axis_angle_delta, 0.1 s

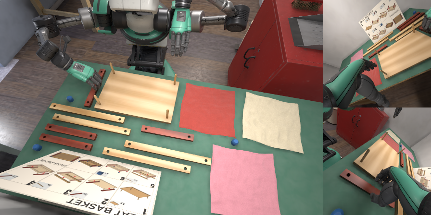R 549 -179 848, -1 -1 -100, 7 100 -1, 37, tips 16 23 124, 21 74 125, 4 74 125, -12 77 122, -28 79 109. L 412 199 998, 0 0 -100, -100 0 0, 96, tips 15 12 123, 21 -106 124, 4 -106 125, -13 -107 122, -28 -104 102. Base. Camera 1012 198 1511, -48 -4 -88, -10 99 1

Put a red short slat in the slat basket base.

right position: 0.0 0.0 -0.2; gripper: 3.9; thumb: -0.1 -0.5 0.0; index: 0.0 0.2 0.0; middle: 0.0 0.2 0.0; ring: 0.0 0.0 0.0; little: 0.0 0.0 0.0
left position: 0.0 0.0 0.0
